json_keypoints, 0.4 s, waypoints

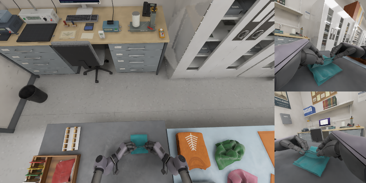R 166 -63 847, 14 81 -58, 91 13 39, 0, tips 14 44 125, 21 55 127, 5 54 126, -12 43 56, -28 40 51. L 162 20 843, 6 -85 -53, -90 18 -39, 0, tips 13 -44 125, 21 -53 126, 5 -57 126, -12 -43 56, -28 -40 51. Base. Camera 220 -2 1732, 41 -1 -91, -3 -100 0
{"right": {"points": [149.8, -159.4, 915.7, 157.2, -64.0, 842.6, 175.4, -61.5, 850.5], "thumb": [13.7, 43.5, 125.4], "index": [21.0, 54.6, 126.5], "middle": [5.0, 54.2, 125.5], "ring": [-11.7, 42.5, 56.3], "little": [-27.7, 39.8, 51.2]}, "left": {"points": [154.7, 121.4, 906.7, 152.6, 21.6, 839.3, 170.6, 18.0, 847.1], "thumb": [13.4, -44.5, 125.1], "index": [20.9, -53.0, 125.8], "middle": [5.0, -56.6, 125.7], "ring": [-11.8, -42.8, 55.7], "little": [-27.7, -40.1, 50.5]}, "base": [0.0, 0.0, 0.000]}

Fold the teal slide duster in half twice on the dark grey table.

{"right": {"points": [145.4, -159.6, 912.8, 153.9, -64.2, 839.9, 172.0, -61.7, 848.0], "thumb": [17.9, 69.8, 114.9], "index": [20.1, 40.7, 121.3], "middle": [5.0, 44.0, 120.5], "ring": [-11.7, 42.7, 56.4], "little": [-27.7, 39.9, 51.1]}, "left": {"points": [150.6, 121.9, 904.2, 149.5, 21.5, 837.8, 167.4, 17.9, 845.8], "thumb": [17.6, -69.6, 115.2], "index": [20.0, -40.4, 120.1], "middle": [5.0, -45.8, 120.7], "ring": [-11.7, -42.8, 55.6]}, "base": [0.0, 0.2, 0.000]}
